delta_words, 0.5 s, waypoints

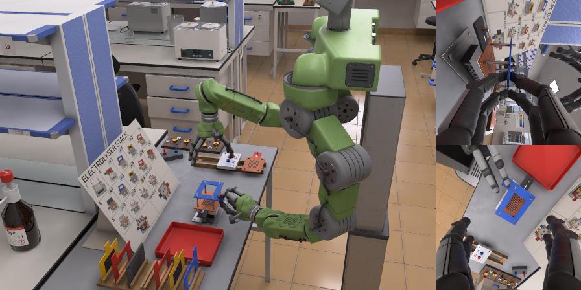R -54 841 1472, 0 100 0, -95 0 -32, 126, tips 18 -74 147, 18 74 147, -18 74 147, -18 -74 146. L -11 973 1402, -67 5 74, -5 -100 2, 0, tips 18 6 146, 18 -6 146, -18 -5 146, -18 5 146. Base. Camera 1076, -2 48 88, 100 4 0

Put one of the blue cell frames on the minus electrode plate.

Rt500500500i500500500m500500500r500500500 L down 3t500477486i500532478m500531479r500469479 B500500500
